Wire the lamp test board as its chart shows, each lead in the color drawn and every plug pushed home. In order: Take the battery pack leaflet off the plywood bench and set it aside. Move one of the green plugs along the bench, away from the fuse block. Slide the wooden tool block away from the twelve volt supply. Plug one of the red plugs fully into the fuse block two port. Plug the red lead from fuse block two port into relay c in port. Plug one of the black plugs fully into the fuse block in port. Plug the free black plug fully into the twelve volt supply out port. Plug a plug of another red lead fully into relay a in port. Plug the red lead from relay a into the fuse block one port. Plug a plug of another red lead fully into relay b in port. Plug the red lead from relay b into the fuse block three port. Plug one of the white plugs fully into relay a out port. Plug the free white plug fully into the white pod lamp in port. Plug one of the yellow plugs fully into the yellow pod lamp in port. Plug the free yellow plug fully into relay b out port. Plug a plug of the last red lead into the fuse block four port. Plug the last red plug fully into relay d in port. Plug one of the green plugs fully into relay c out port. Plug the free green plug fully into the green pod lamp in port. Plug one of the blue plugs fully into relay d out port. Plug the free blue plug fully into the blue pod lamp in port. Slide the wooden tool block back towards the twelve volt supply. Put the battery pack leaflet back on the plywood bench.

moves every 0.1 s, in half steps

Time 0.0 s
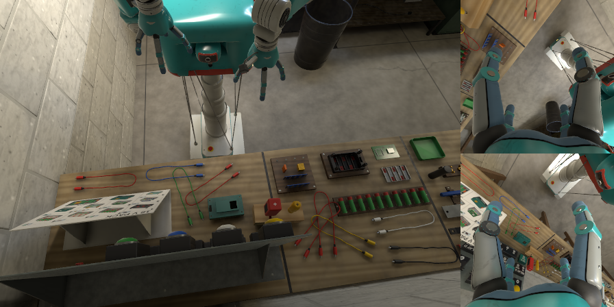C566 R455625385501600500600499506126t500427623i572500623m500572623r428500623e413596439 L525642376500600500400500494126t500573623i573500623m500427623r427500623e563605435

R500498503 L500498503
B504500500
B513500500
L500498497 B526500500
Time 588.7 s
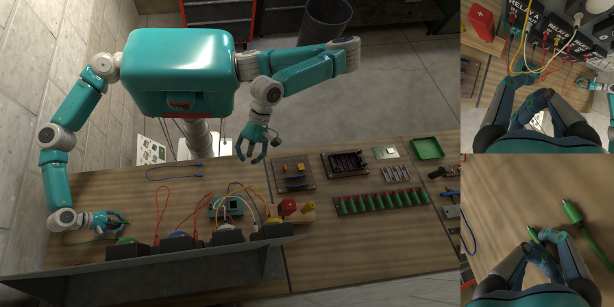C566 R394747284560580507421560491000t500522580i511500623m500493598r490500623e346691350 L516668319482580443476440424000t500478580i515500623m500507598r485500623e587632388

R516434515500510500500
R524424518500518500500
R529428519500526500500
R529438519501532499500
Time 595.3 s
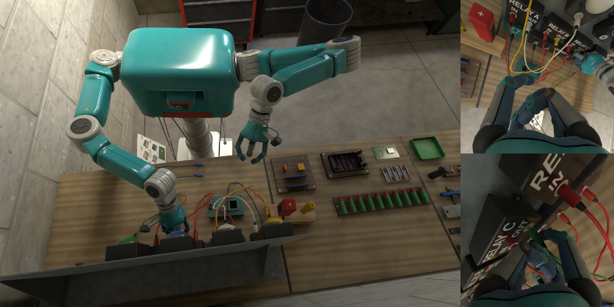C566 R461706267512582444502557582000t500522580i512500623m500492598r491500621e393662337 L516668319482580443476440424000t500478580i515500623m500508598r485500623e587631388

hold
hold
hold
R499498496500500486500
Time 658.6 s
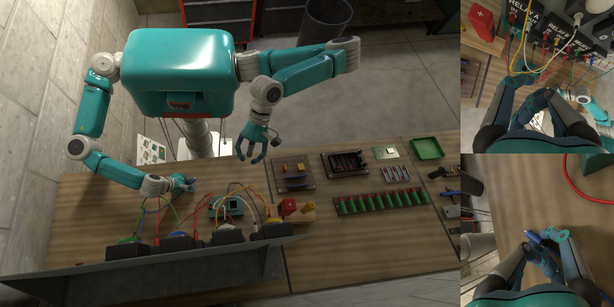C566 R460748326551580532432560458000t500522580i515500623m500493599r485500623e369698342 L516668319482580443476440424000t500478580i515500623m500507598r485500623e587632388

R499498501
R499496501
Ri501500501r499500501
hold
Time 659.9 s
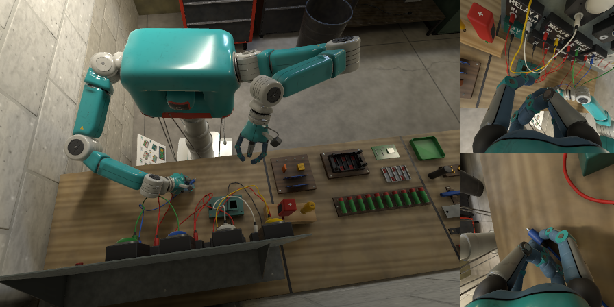C566 R460748326551580532432560458000t500522580i514500623m500493599r492500621e369698342 L516668319482580443476440424000t500478580i515500623m500508598r485500623e587632388

hold
hold
R502480510
R502462521
R500444528500508500500
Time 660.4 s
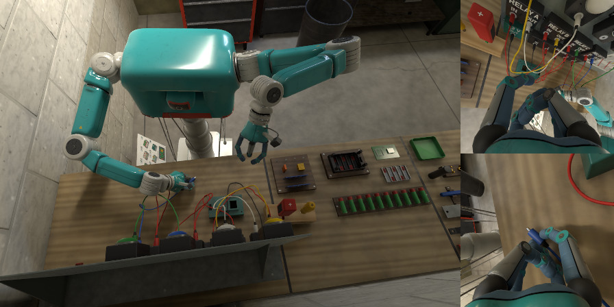C566 R460746327551580532432560458000t500522580i514500623m500492598r492500621e368697342 L516668319482580443476440424000t500478580i515500623m500508598r485500623e587632388

R496434530503518500500
R493430527503524500500
R492434526501528501500
R492436526503530503500
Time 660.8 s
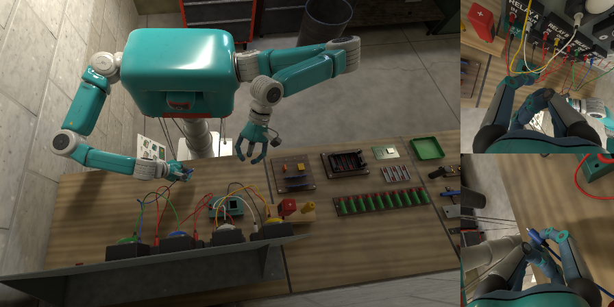C566 R459731333555580524426560471000t500522580i514500623m500493599r493500621e360689342 L516668319482580443476440424000t500478580i515500623m500507598r485500623e587632388

R490438524504532501500
R492438520504532501500
R492440517504532501500
R496446510503534500500
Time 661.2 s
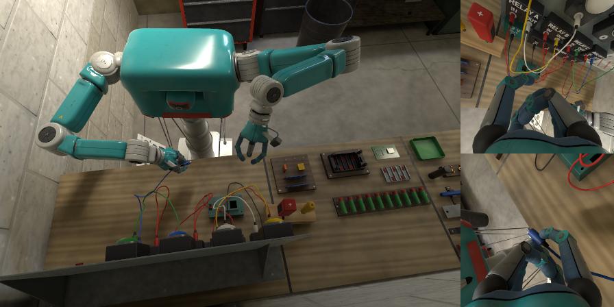C566 R457720337558580514421560488000t500522580i514500623m500492598r493500621e355680343 L516668319482580443476440424000t500478580i515500623m500508597r485500623e587632388

R497452503503534500500
R500458494504534501500
R501464487504534499500
R503468483504534499500
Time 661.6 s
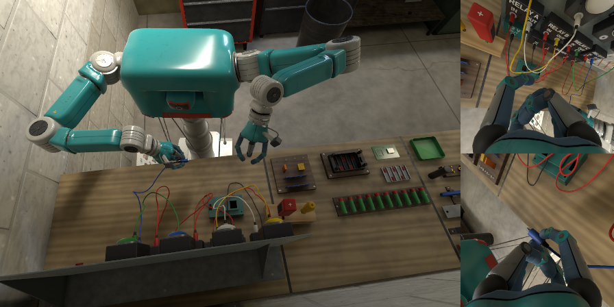C566 R457711336560580501420559510000t500522580i514500623m500493598r493500621e353673343 L516668319482580443476440424000t500478580i515500623m500507598r485500623e587632388

R503470483504534499500
R504470482503534500500
R504468482503534500500
R504468482504534499500
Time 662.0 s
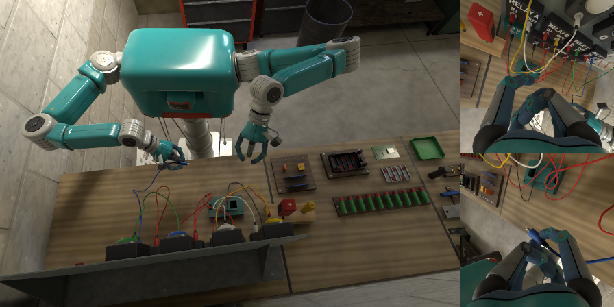C566 R458704331559580487427559533000t500522580i514500623m500493599r493500621e354668343 L516668319482580443476440424000t500478580i515500623m500508598r485500623e587632388

R504470482503534497500e510470498
R504470482501532499500
R504470482503532500500
R504470482504534499500
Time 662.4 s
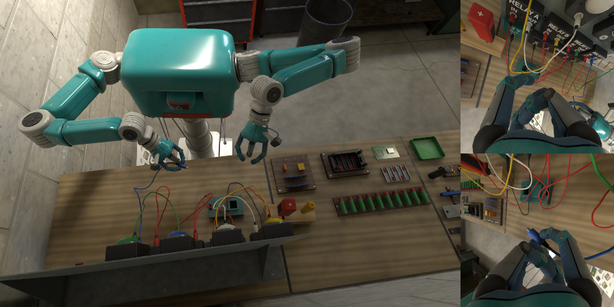C566 R458699327556580476436559549000t500522580i514500623m500492598r493500621e357662342 L516668319482580443476440424000t500478580i515500623m500508598r485500623e587632388

R504470482504534499500
R504468482504534499500
R505470483503532500500
R504480490501520499500
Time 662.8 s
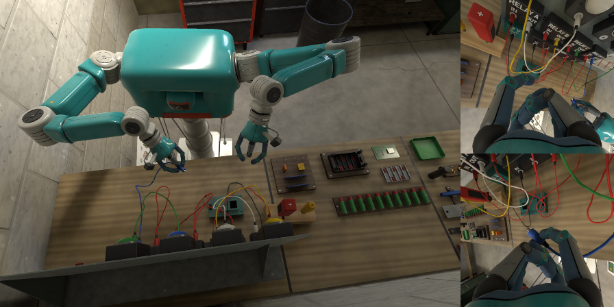C566 R459692322548580464453558567000t500522580i514500623m500493599r493500621e362657341 L516668319482580443476440424000t500478580i515500623m500507598r485500623e587632388

hold
hold
R499498501
R500496500500502500500
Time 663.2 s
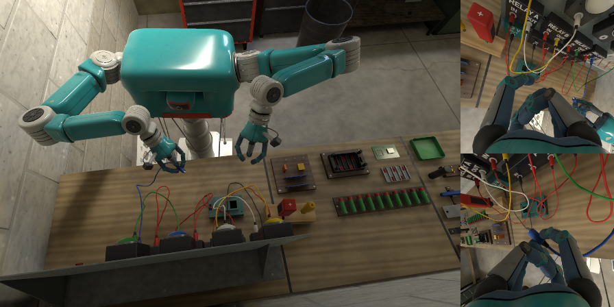C566 R459691321547580463456558569000t500522580i514500623m500492598r493500621e362656341 L516668319482580443476440424000t500478580i515500623m500508597r485500623e587632388

R501486493500514500500
R503474486503526500500
R505470483504532499500
R507470482504534499500
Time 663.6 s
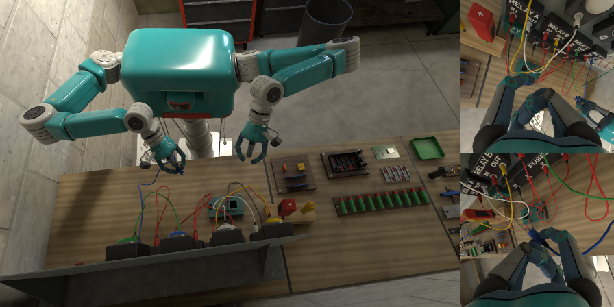C566 R460687318541581458468557576000t500522580i514500623m500493599r493500621e366653341 L516668319482580443476440424000t500478580i515500623m500507598r485500623e587632388

R505470480503534500500
R505468480503534500500
R505470474501534499500
R508474466503534497500
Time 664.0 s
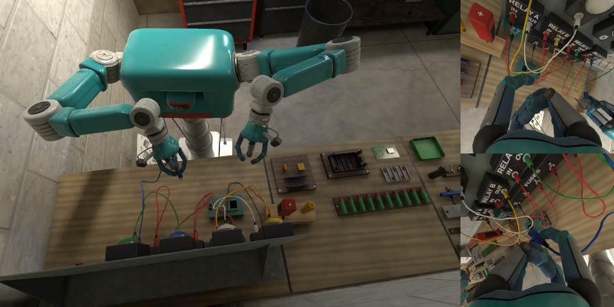C566 R461681313530581450488555583000t500522580i514500623m500493599r493500621e373648341 L516668319482580443476440424000t500478580i515500623m500508598r485500623e587632388

R509478450503534497500
R512480436501534499500
R515484425501532499500
R516486418500530497500
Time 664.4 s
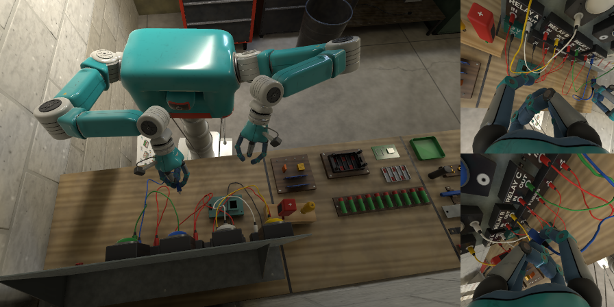C566 R463678300518582446510553584000t500522580i514500623m500492598r493500621e383645341 L516668319482580443476440424000t500478580i515500623m500507598r485500623e587632388

R515488414500528497500
R516488415500526497500
R513492421500522497500
R512494431499514499500
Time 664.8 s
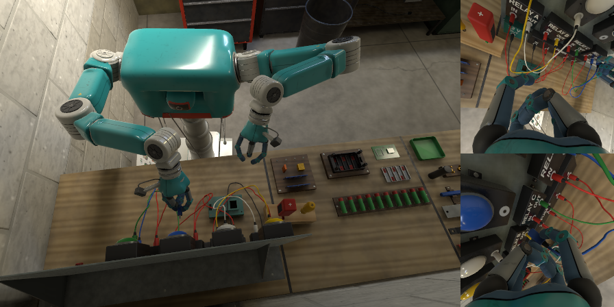C566 R466676283510583445526552582000t500522580i514500623m500493599r493500621e396646341 L516668319482580443476440424000t500478580i515500623m500507598r485500623e587632388

R508494446
R504496467499502499500
R500496483
R499496493
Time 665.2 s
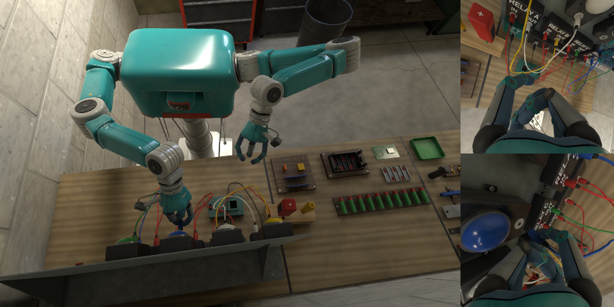C566 R467676273508582444530552580000t500522580i514500623m500492598r493500621e404647342 L516668319482580443476440424000t500478580i515500623m500508597r485500623e587632388

hold
R501498501
hold
hold
